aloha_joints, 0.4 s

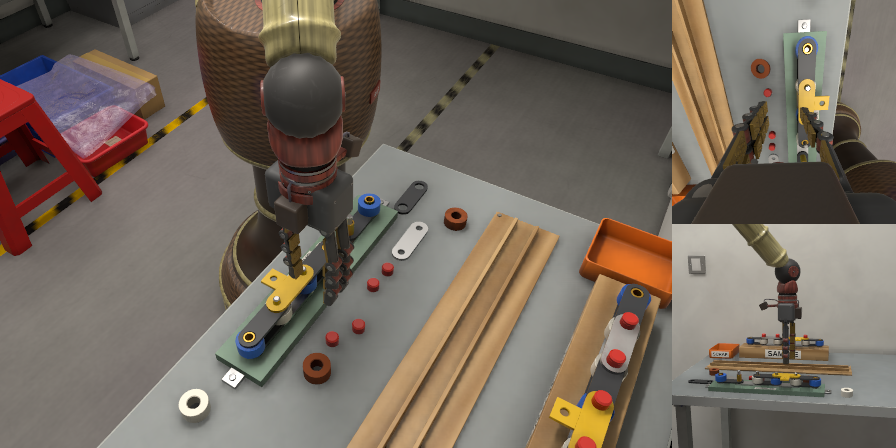R joints 64 32 27 76 0 44 36, 317 -591 889, 0 0 -100, -98 19 0, 52. Torso joints 236. Base. Camera 531 -1027 1481, -27 64 -72, 93 37 -1
[1.122, 0.563, 0.471, 1.329, 0.006, 0.775, 0.637, 0.40, 0.236, 0.000, 0.000, 0.000]

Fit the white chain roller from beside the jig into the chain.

[1.229, 0.731, 0.394, 1.136, -0.001, 0.871, 0.535, 0.40, 0.236, 0.000, 0.000, 0.000]
